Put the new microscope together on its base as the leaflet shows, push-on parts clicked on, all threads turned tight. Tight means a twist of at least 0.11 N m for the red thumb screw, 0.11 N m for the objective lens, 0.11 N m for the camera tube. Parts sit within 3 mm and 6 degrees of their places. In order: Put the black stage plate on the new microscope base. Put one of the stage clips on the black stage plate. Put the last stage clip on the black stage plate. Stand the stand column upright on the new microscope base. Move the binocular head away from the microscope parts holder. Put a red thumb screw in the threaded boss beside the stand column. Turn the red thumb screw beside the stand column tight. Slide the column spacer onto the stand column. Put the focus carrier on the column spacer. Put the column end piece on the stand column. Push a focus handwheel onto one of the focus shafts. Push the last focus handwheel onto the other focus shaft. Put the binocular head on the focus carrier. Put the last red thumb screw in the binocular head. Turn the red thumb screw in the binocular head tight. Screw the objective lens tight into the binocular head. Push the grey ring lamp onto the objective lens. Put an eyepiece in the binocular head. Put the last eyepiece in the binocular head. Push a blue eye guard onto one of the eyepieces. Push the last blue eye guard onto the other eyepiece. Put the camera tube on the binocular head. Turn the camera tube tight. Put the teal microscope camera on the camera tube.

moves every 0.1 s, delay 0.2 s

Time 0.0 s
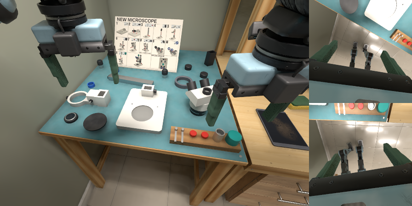C544 R541552299499600501600501509110e615510281 L461549324500600499599500510110e400510279 E494543

hold
R500498500e500504503 L500498500
R500492500e499509508 L500492500e500503503
R500486500e497508510 L500485500e501503505
R500480500501500500500e496503509 L500479500501500500500e502495503
R500474500e495498507 L500474499e503488501
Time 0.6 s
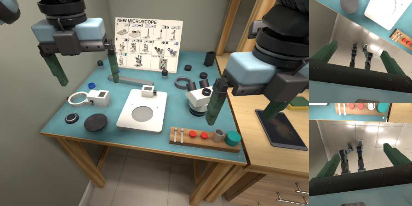C544 R541552300499600501600501509110e614516284 L460548325500600500599500510110e400513281 E494543

R500473499e494495506 L500472499e505487501
R500478499e495493504 L500477500e504487501
R500479500e496490503 L500479500e503484499
R499478500e496487501 L500478500e503481498
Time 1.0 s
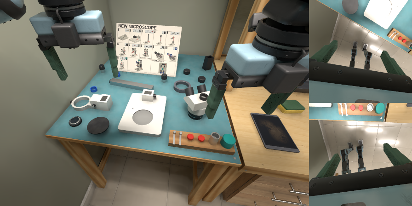C544 R541550302499600502600500509110e612523289 L460546327500600500599500510110e401517284 E494543

R500477499e496486500 L500477499501500500500e504480498
R500478500501500500500e497486499 L500478499e503481497
R500481500e497488498 L500481500e504483497
R500482500e497488498 L500482500e504482496
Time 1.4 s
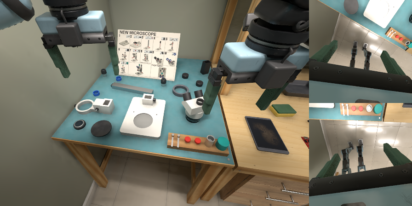C544 R540550306499600502600500509110e610528294 L460546331500600501599499510110e402519287 E494543

R500480500e497486497 L500480500e505480495
R500482500e496488496 L500482500e505483495
R500484500e496489495 L500483500e506482494
R500489501499500500500e497489493 L500489501499500500500e506484493
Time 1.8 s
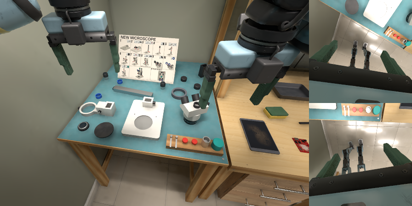C544 R540552312499600502600500509110e607533298 L459548337500600501599500510110e404522291 E494543

R500496501498500500500e499493494 L500498502498500500500e505492495
R499501502 L500504502e503500499
R500503501 Le501504501
hold
